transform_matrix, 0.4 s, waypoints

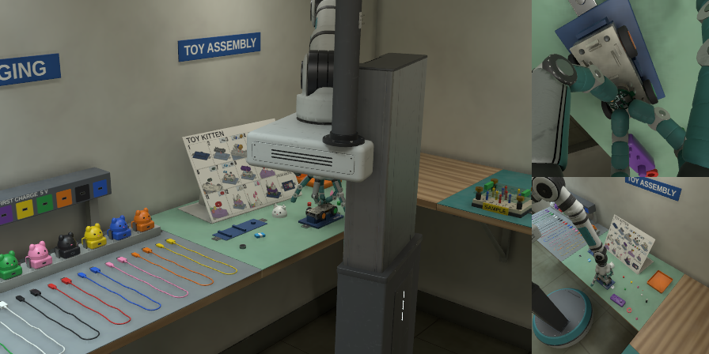R 251 -446 60, 0 0 -100, -6 -100 0, 18, tips 0 -18 132, 95 -31 142, 9 13 132, -10 13 132, -101 -33 139. Base. Camera -566 1475 811, 45 -84 -30, -88 -47 0
matrix: 0.998 -0.064 0.000 0.251 -0.064 -0.998 0.005 -0.446 -0.001 -0.005 -1.000 0.060; gripper: 0.018; thumb: 0.000 -0.018 0.132; index: 0.095 -0.031 0.142; middle: 0.009 0.013 0.132; ring: -0.010 0.013 0.132; little: -0.101 -0.033 0.139
base: 0.000 0.000 0.000

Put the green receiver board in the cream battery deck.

matrix: 0.996 -0.087 -0.001 0.252 -0.087 -0.996 0.006 -0.447 -0.002 -0.006 -1.000 0.053; gripper: 0.003; thumb: 0.000 -0.015 0.130; index: 0.093 -0.030 0.143; middle: 0.008 0.011 0.131; ring: -0.008 0.010 0.131; little: -0.103 -0.034 0.138
